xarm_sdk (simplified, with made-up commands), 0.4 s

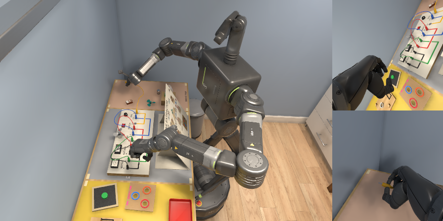R 386 -572 68, 35 -32 -88, -49 -86 12, 2, tips 18 34 106, 19 57 108, 6 45 64, -10 42 57, -22 41 52. L 486 194 251, 19 8 -98, -65 76 -6, 9, tips 18 -30 106, 18 -64 108, 6 -44 74, -10 -40 66, -21 -39 59. Base. Camera 599 761 1118, -26 -66 -70, -94 33 4
right.set_servo_cartesian([385.5, -571.8, 67.8, 172.0, -27.0, -25.7])
right.set_gripper_position(15)
right.move_thumb(17.6, 34.4, 105.8)
right.move_index(18.8, 57.4, 107.8)
right.move_middle(6.2, 44.6, 63.8)
right.move_ring(-9.6, 42.3, 56.8)
right.move_little(-21.8, 41.4, 51.7)
left.set_servo_cartesian([486.0, 194.4, 250.6, -176.3, 11.1, -138.8])
left.set_gripper_position(81)
left.move_thumb(17.8, -29.8, 106.0)
left.move_index(17.6, -64.4, 107.6)
left.move_middle(6.1, -43.5, 74.4)
left.move_ring(-9.8, -40.1, 66.0)
left.move_little(-21.4, -39.0, 59.5)
base.move(0.0, 0.0, 0.0)

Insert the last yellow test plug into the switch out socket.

right.set_servo_cartesian([387.7, -532.7, 126.8, 167.8, -23.8, -11.8])
right.set_gripper_position(0)
right.move_thumb(17.6, 38.4, 103.8)
right.move_index(19.4, 52.3, 104.7)
right.move_middle(6.3, 44.6, 62.8)
right.move_ring(-10.6, 43.3, 55.8)
right.move_little(-21.8, 41.4, 50.7)
left.set_servo_cartesian([486.1, 194.3, 250.5, -176.2, 11.1, -138.8])
left.set_gripper_position(83)
left.move_thumb(17.7, -29.3, 106.3)
left.move_index(17.4, -64.3, 107.6)
left.move_middle(6.0, -43.5, 75.2)
left.move_ring(-9.8, -39.7, 65.9)
left.move_little(-21.2, -39.0, 59.5)
